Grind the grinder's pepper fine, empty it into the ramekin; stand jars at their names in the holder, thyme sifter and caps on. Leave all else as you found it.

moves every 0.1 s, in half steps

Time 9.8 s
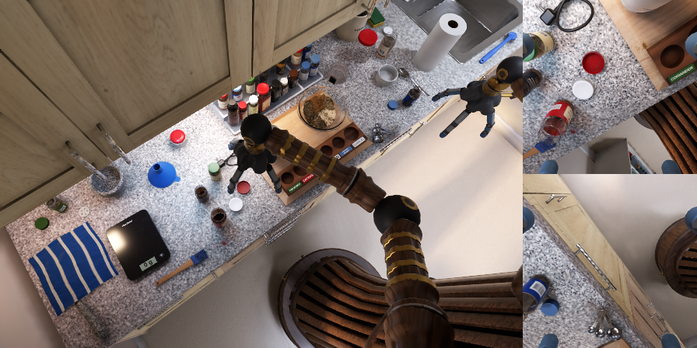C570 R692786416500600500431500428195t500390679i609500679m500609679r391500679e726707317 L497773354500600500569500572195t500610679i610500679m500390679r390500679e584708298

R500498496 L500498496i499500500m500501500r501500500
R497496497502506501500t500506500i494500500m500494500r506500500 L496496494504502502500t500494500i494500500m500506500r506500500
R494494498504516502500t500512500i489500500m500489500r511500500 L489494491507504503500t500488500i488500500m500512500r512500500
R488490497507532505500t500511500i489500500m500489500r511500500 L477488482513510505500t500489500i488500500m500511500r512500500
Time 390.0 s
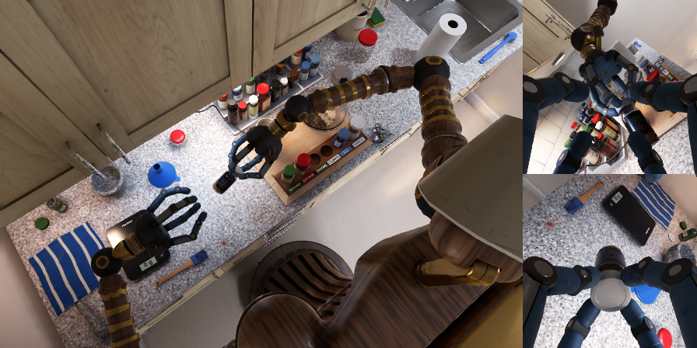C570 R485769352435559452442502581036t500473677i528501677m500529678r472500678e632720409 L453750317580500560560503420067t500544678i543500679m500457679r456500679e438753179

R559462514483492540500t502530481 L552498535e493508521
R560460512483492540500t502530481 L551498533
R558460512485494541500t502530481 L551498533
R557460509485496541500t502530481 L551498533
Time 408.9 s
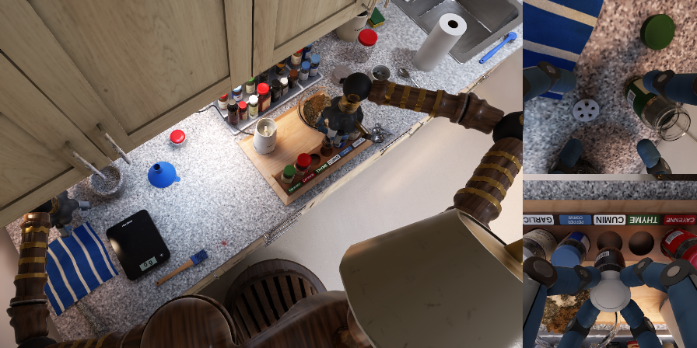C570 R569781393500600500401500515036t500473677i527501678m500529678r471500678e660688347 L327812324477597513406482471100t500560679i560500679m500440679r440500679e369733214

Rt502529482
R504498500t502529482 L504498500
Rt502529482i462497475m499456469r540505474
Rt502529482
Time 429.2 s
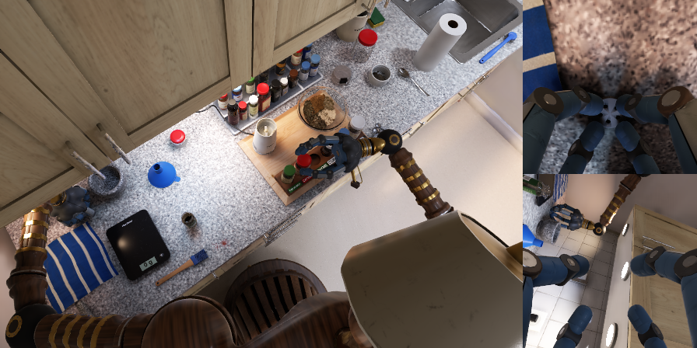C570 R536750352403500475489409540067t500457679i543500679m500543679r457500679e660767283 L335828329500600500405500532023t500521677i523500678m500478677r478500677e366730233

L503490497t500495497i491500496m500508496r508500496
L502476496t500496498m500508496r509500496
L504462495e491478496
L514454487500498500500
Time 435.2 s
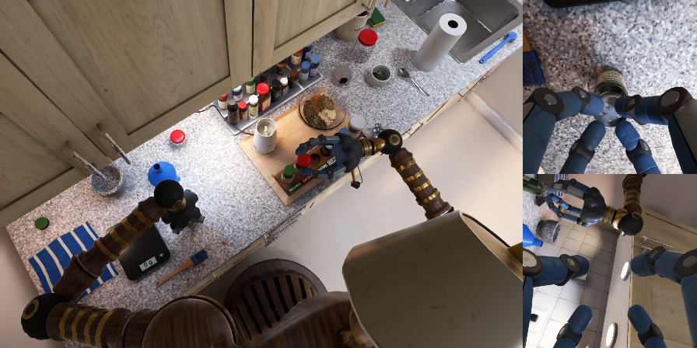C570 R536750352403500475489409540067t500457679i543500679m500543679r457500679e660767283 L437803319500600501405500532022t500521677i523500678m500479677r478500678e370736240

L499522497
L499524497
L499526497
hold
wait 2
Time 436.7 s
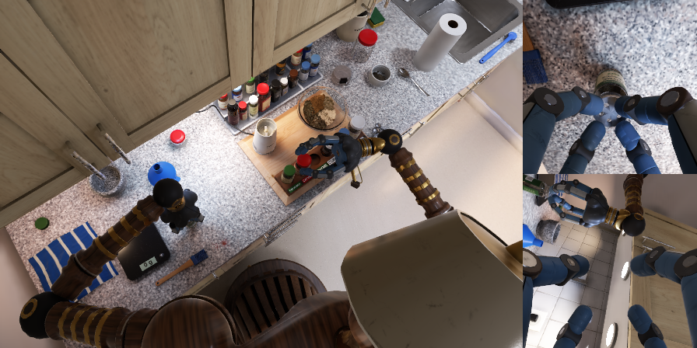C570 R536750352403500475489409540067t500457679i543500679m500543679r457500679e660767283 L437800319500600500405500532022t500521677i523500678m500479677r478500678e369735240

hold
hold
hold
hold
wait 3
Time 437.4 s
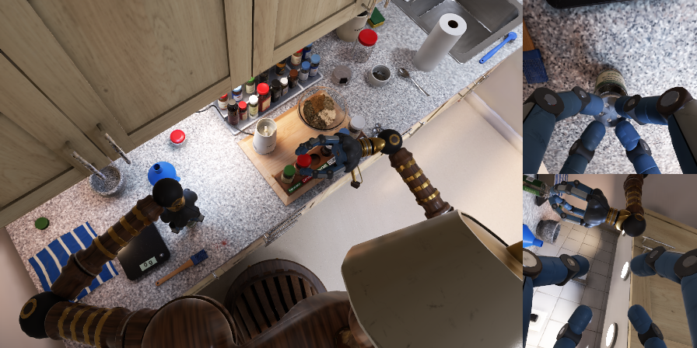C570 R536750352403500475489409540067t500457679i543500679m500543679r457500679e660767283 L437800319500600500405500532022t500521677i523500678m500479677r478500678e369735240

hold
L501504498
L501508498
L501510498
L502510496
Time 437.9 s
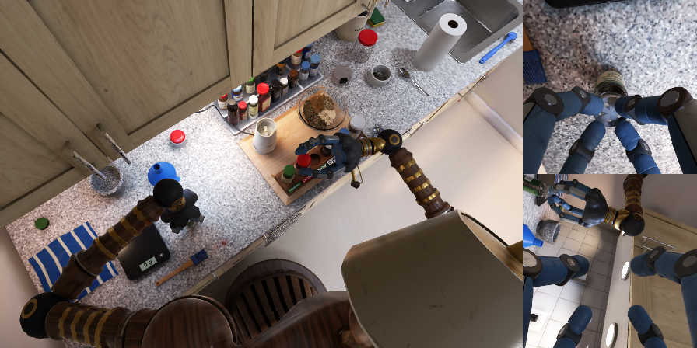C570 R536750352403500475489409540067t500457679i543500679m500543679r457500679e660767283 L437802319500600500405500532022t500521677i523500678m500479677r478500678e369735240

L502508496
L499504497t500496498
Lt500501499i497500497m500501498r502500497
L501502498t500512501i509500500m500489501r490500500
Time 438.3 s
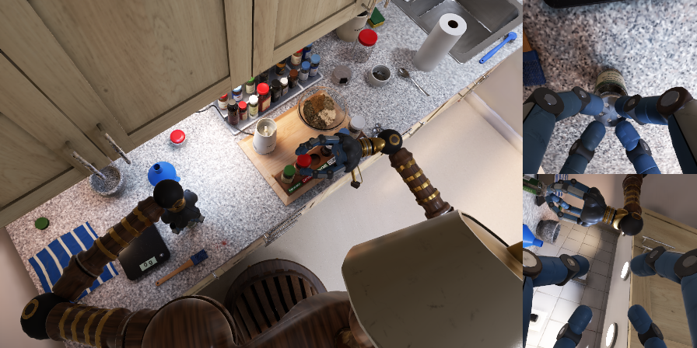C570 R536750352403500475489409540067t500457679i543500679m500543679r457500679e660767283 L437803319500600500405500532022t500521677i523500677m500479677r478500677e369736240

Lt500518501i516500501m500481502r483500501
Lt500518503i517500503m500482503r483500503
Lt500514502i511500502
Lt500509501
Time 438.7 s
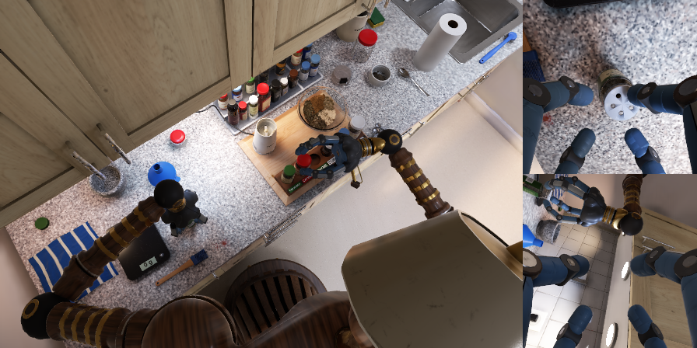C570 R536750352403500475489409540067t500457679i543500679m500543679r457500679e660767283 L437803319500600500405500532060t500541679i539500679m500461679r462500679e370736240

hold
Lt500502500
L499496497t500499500
L501492498t500498500
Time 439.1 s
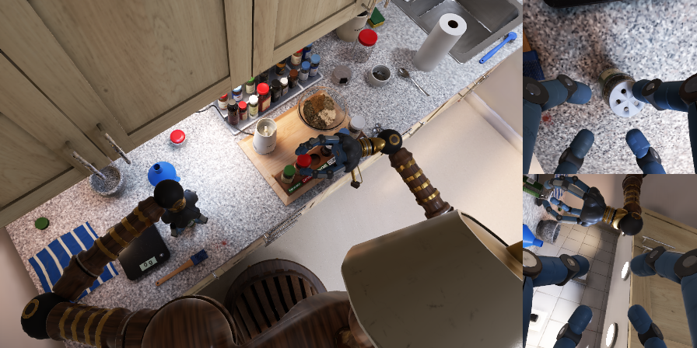C570 R536750352403500475489409540067t500457679i543500679m500543679r457500679e660767283 L437803319500600500405500532066t500545679i540500679m500460679r460500679e369736240

L501488498t500496500
L501484498t500496500
L501480498
L501478498
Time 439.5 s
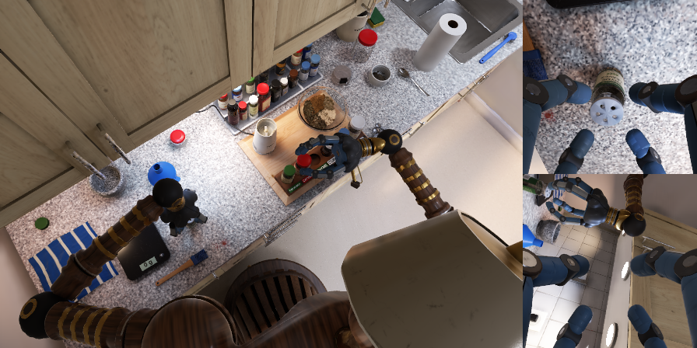C570 R536750352403500475489409540067t500457679i543500679m500543679r457500679e660767283 L437800319500600500405500532061t500541679i540500679m500460679r460500679e369735240

L501484498
hold
hold
hold
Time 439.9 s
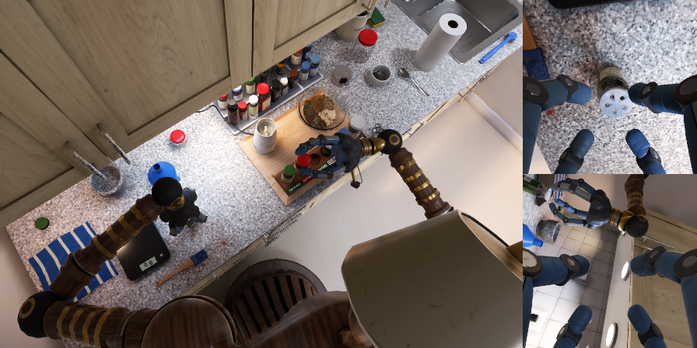C570 R536750352403500475489409540067t500457679i543500679m500543679r457500679e660767283 L437798319500600500405500532061t500540679i540500679m500460679r460500679e369734241

hold
hold
hold
hold
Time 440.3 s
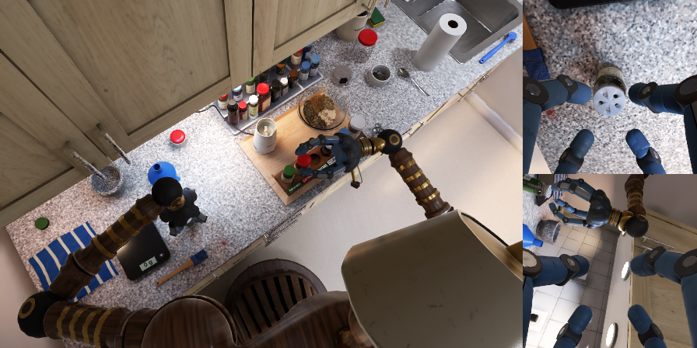C570 R536750352403500475489409540067t500457679i543500679m500543679r457500679e660767283 L437798319500600500405500532061t500540679i540500679m500460679r460500679e369734241

hold
hold
hold
hold
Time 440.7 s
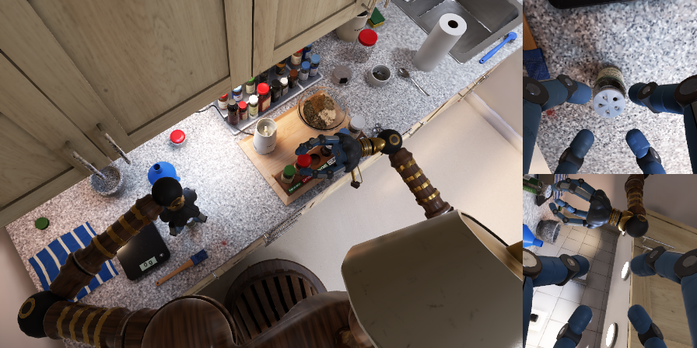C570 R536750352403500475489409540067t500457679i543500679m500543679r457500679e660767283 L437798319500600500405500532061t500540679i540500679m500460679r460500679e369734241

hold
hold
hold
hold
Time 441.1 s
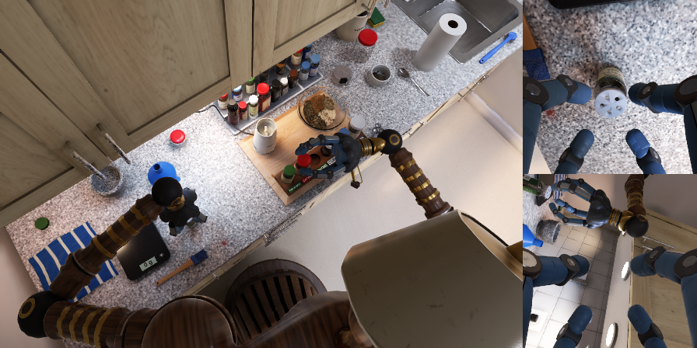C570 R536750352403500475489409540067t500457679i543500679m500543679r457500679e660767283 L437798319500600500405500532061t500540679i540500679m500460679r460500679e369734241

hold
hold
hold
hold
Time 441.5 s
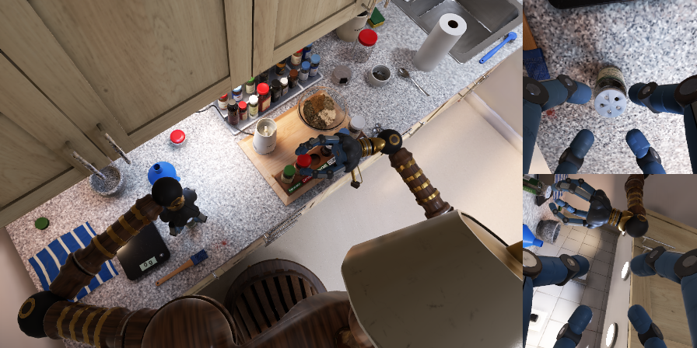C570 R536750352403500475489409540067t500457679i543500679m500543679r457500679e660767283 L437798319500600500405500532061t500540679i540500679m500460679r460500679e369734241

hold
L499494497
L495490496t500502500i502500500m500497500r497500500
L482486492500496500500t500503500i503500500
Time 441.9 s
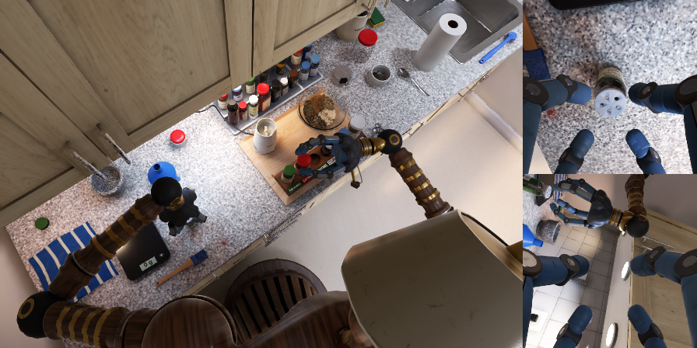C570 R536750352403500475489409540067t500457679i543500679m500543679r457500679e660767283 L437797319500600500405500532062t500541679i541500679m500460679r460500679e368733240

L464486487499490502500t500502500
L442494482499484502500
L426502479497480501500
L414512483497478501500
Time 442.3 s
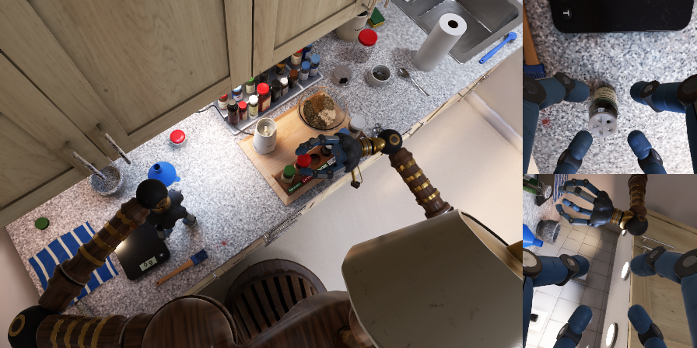C570 R536750352403500475489409540067t500457679i543500679m500543679r457500679e660767283 L425796316500600499402500521066t500543679i543500679m500457679r458500679e367731230

L405520488498478504500
L403524493498480504500
L403526498499482502500
L404530500499484502500
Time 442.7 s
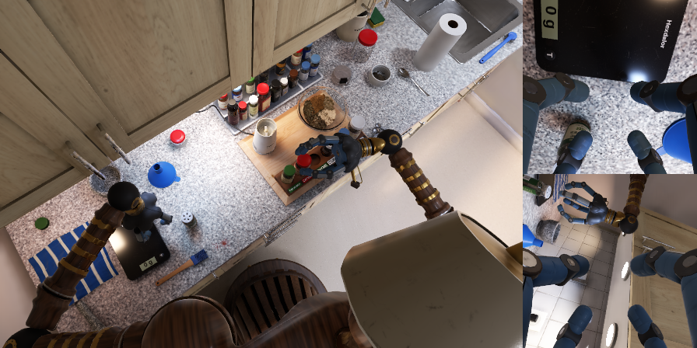C570 R536750352403500475489409540067t500457679i543500679m500543679r457500679e660767283 L407800314499600498400499508066t500543679i543500679m500457679r458500679e367729219

L406530501498484504500
L406528501498486504500
L409526500500488504500
L409524498499488506500
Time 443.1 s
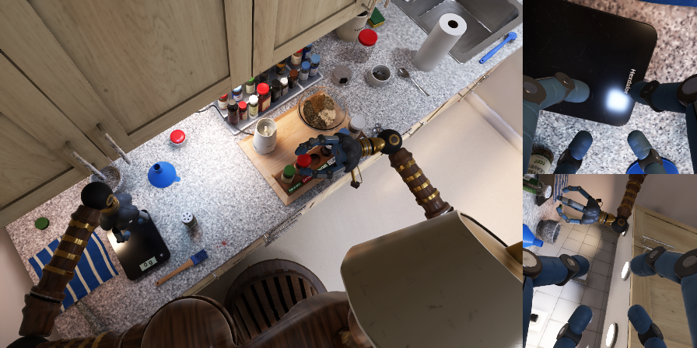C570 R536750352403500475489409540067t500457679i543500679m500543679r457500679e660767283 L383808315498600496400498495066t500543679i543500679m500457679r457500679e367728215

L409522498500488504500
L408518498500488504500
L408516496502488505500
L406514495502490505500
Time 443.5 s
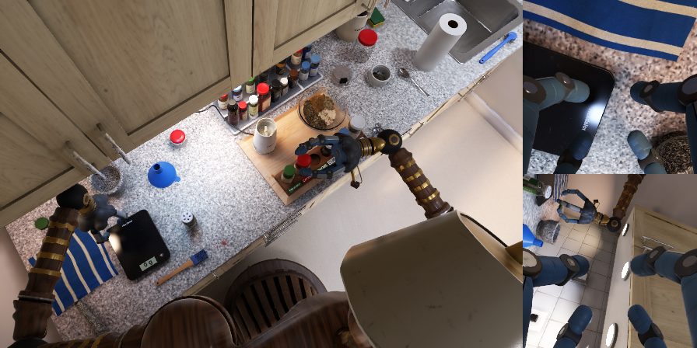C570 R536750352403500475489409540067t500457679i543500679m500543679r457500679e660767283 L363812314496600495401495486066t500543679i543500679m500457679r457500679e367728214

L405512492500490504500
L405508492502490505500
L406506495503490503500
L406504495503490503500e493490517
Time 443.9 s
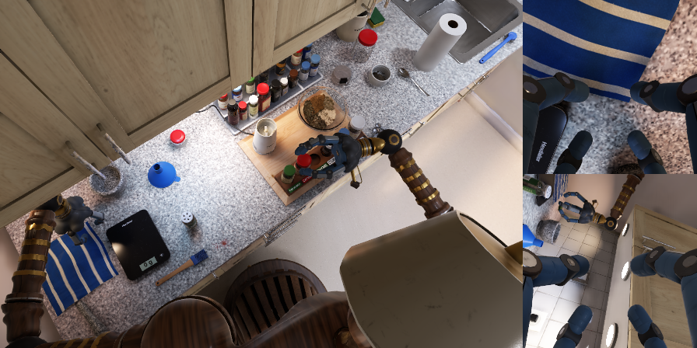C570 R536750352403500475489409540067t500457679i543500679m500543679r457500679e660767283 L344815313495600495402494479066t500543679i543500679m500457679r457500679e366727216

L406502497504490502500e492488523
L405502499504490502500e492488529
L406504501503490499500
L404504505503490499500
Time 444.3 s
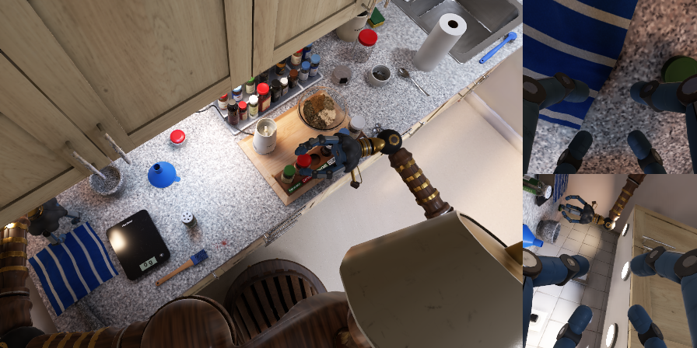C570 R536750352403500475489409540067t500457679i543500679m500543679r457500679e660767283 L320817313496600497404495471066t500543679i543500679m500457679r457500679e365725222

L407504508505490498500
L415504510505492498500
L429502509503494497500
L449500509503494499500
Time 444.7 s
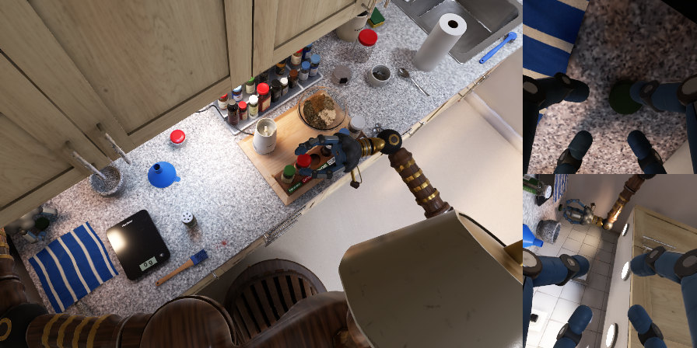C570 R535750352403500475489409540067t500457679i543500679m500543679r457500679e660767283 L301818315500600499406500465066t500543679i543500679m500457679r457500679e364724235

L469498506
L488498502
hold
hold
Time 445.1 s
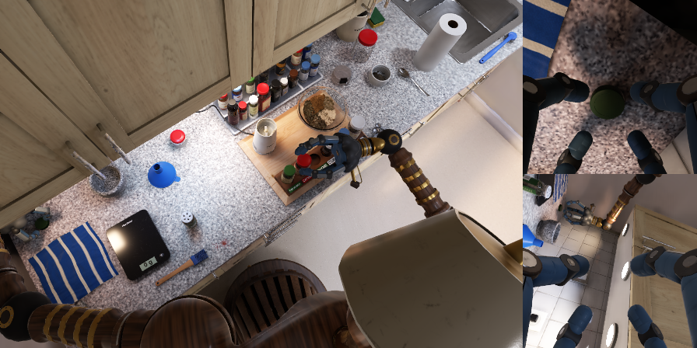C570 R536750352403500475489409540067t500457679i543500679m500543679r457500679e660767283 L296818316500600500407500464066t500543679i543500679m500457679r457500679e364724240

L504496500500500500500
hold
hold
L503498499
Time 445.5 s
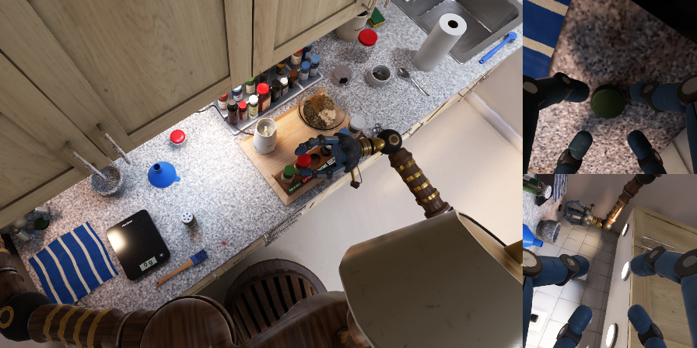C570 R535750352403500475489409540067t500457679i543500679m500543679r457500679e660767283 L296818316500600500407500464066t500543679i543500679m500457679r457500679e364724240

hold
L503500499
L504506500
L506516501
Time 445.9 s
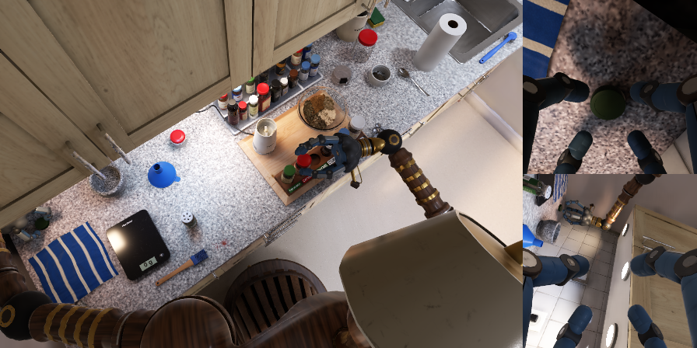C570 R536750352403500475489409540067t500457679i543500679m500543679r457500679e660767283 L297820316500600500407500464066t500543679i543500679m500457679r457500679e364724240

L507526503e506510518
L507530503e506508518
L506528501
L504520500
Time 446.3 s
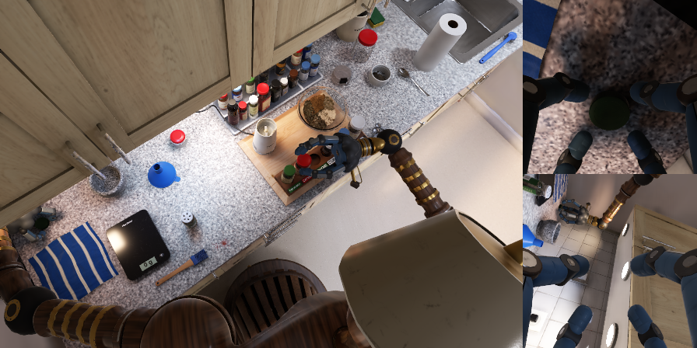C570 R535750352403500475489409540067t500457679i543500679m500543679r457500679e660767283 L297826317501600500407500464066t500543679i543500679m500457679r457500679e365726243

L504512500
L503504499
hold
Lt500497500i496500500m500503500r503500500
Lt500494500i494500500m500506500r506500500
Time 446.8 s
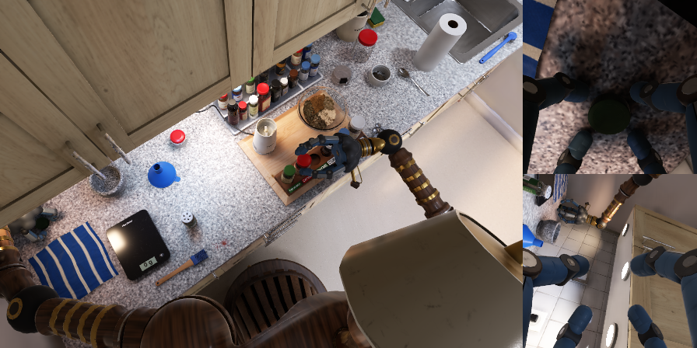C570 R536750352403500475489409540067t500457679i543500679m500543679r457500679e660767283 L297828317500600500407500464065t500542679i543500679m500458679r458500679e366727244

hold
Lt500494500i494500500m500506500r506500500
Lt500494500i494500500m500506500r506500500
Lt500494500i494500500m500506500r506500500
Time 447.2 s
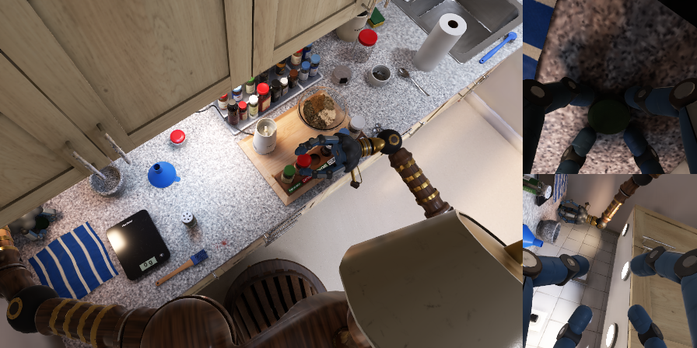C570 R536750352403500475489409540067t500457679i543500679m500543679r457500679e660767283 L297828317500600500407500464050t500534679i535500679m500465679r465500679e366727244

Lt500494500i494500500m500506500r506500500
Lt500494500i494500500m500506500r506500500
Lt500499499i499500499m500501499r503500499
Lt500494497i491500496m500509496r508500496
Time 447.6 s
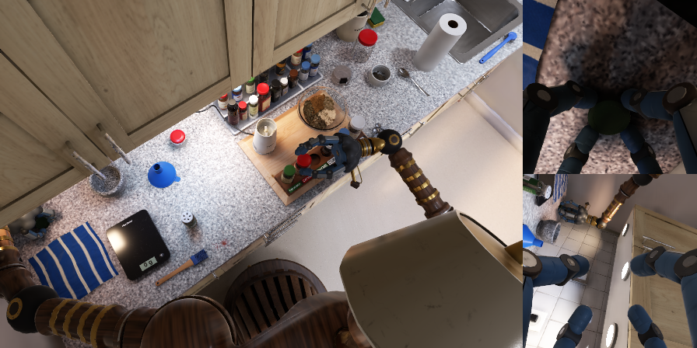C570 R536750352403500475489409540067t500457679i543500679m500543679r457500679e660767283 L297828317500600500407500464043t500531680i532500680m500468680r469500680e366727244

Lt500489494i483500492m500517492r516500492
Lt500484492i478500489m500523489r521500489
Lm500522489
Lt500486493
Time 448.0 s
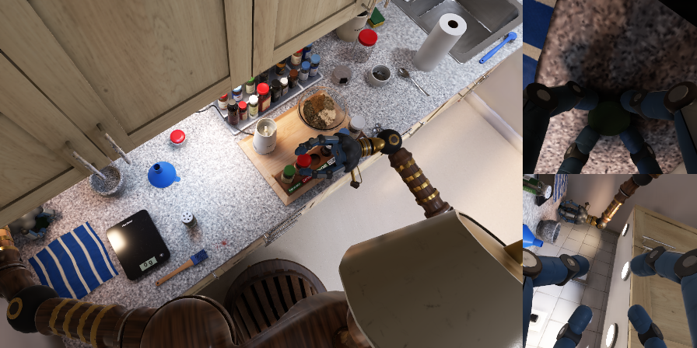C570 R536750352403500475489409540067t500457679i543500679m500543679r457500679e660767283 L297828317500600500407500464040t500529678i530500679m500470679r470500679e366727244

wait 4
L505496498
L505494498
hold
hold
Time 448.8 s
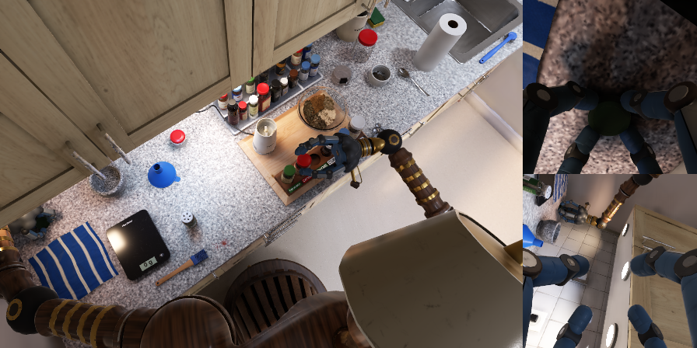C570 R536750352403500475489409540067t500457679i543500679m500543679r457500679e660767283 L298828317500600500407500464040t500529678i530500679m500470679r470500679e366727243

hold
L503492499
L505484498
L512476498
L522470499502500501500
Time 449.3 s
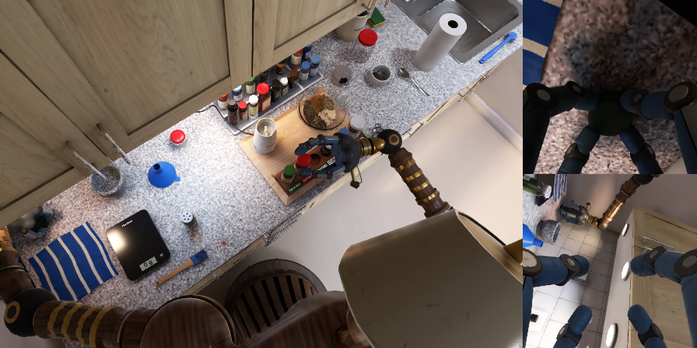C570 R535750352403500475489409540067t500457679i543500679m500543679r457500679e660767283 L299825317500600500407500464040t500529678i530500679m500470679r470500679e365726241

L543468496503498499500
L564470497504498500500
L585474499505498498500e504506434
L598478498505496498500e505508437
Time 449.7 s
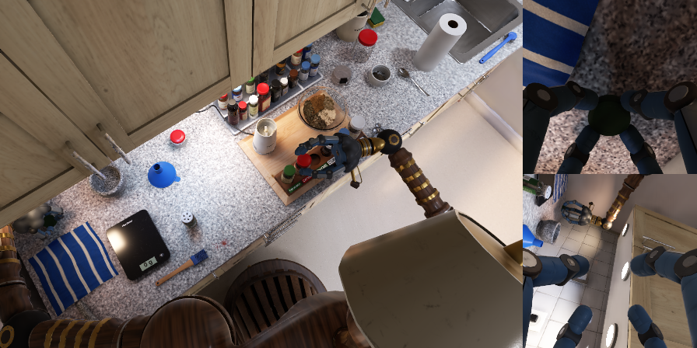C570 R536750352403500475489409540067t500457679i543500679m500543679r457500679e660767283 L311819317500600503407501462040t500529678i530500679m500470679r470500679e365727228

L603482498505496498500e509512443
L605484499504498495500e512516451
L604482501504500495500e512516462
L601482502504500495500e512516466
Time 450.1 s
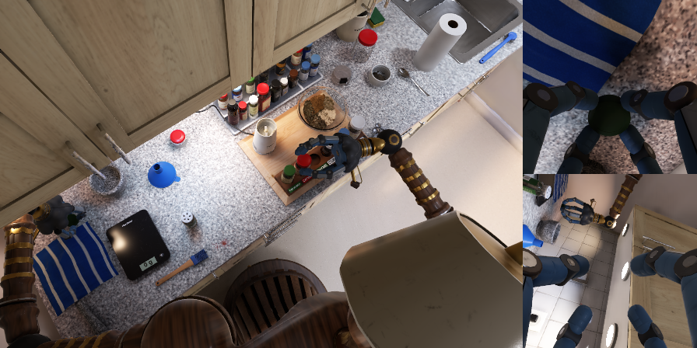C570 R536750352403500475489409540067t500457679i543500679m500543679r457500679e660767283 L333815317500600507408503461040t500529678i530500679m500470679r470500679e368730215

L602482500e513514471
L602482500504500495500e512516477
L600480501504500495500e511514479
L598480500502500494500
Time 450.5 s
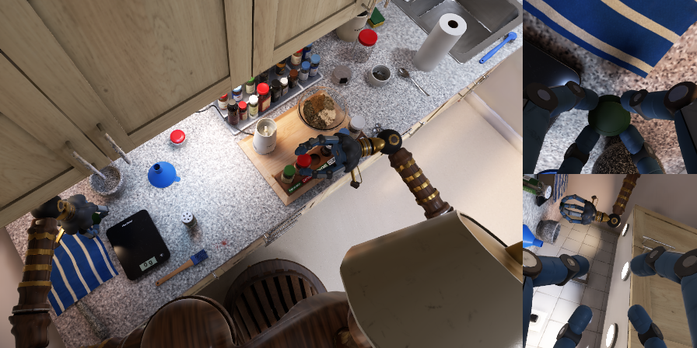C570 R536750352403500475489409540067t500457679i543500679m500543679r457500679e660767283 L355812318502600510408506460040t500529678i530500679m500470679r470500679e371733208

L599480503504500495500
L599480503505500493500
L598478500505502493500
L598478500504502495500
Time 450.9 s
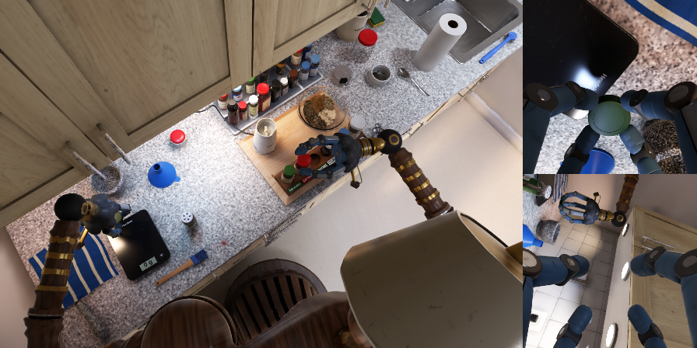C570 R536750352403500475489409540067t500457679i543500679m500543679r457500679e660767283 L376807318505599513408510461040t500529678i530500679m500470679r470500679e374737205

L598478500506500496500
L598476500507500494500e510516498
L598476500507502494500
L598476500507504494500
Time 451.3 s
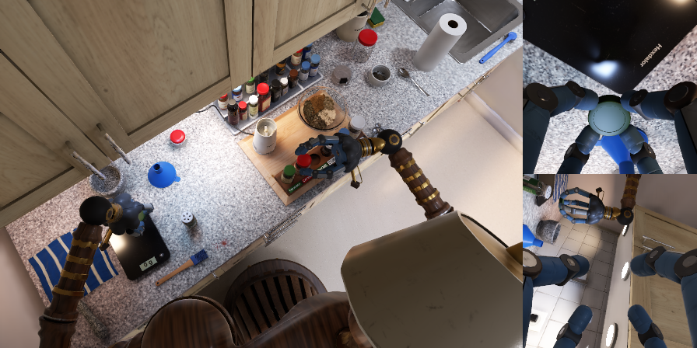C570 R536750352403500475489409540067t500457679i543500679m500543679r457500679e660767283 L397802319508598518409514462040t500529678i530500679m500470679r470500679e376741203

L598474498509502495500
L598474498509502495500
L598474498509502495500
L597474496509502495500
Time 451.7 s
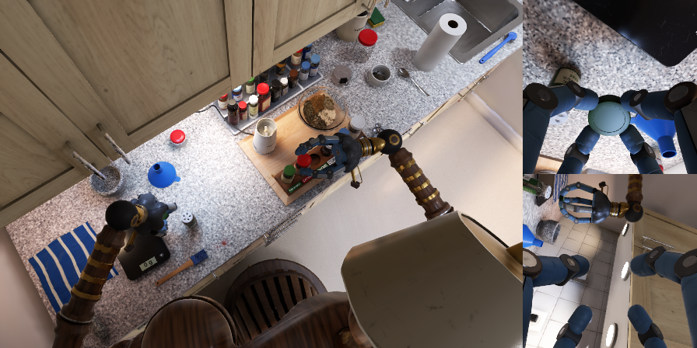C570 R536750352403500475489409540067t500457679i543500679m500543679r457500679e660767283 L419797319511596524409519464040t500529678i530500679m500470679r470500679e379746204

L589476495508502497500
L578480496508504497500
L557486498
L534490497503502499500
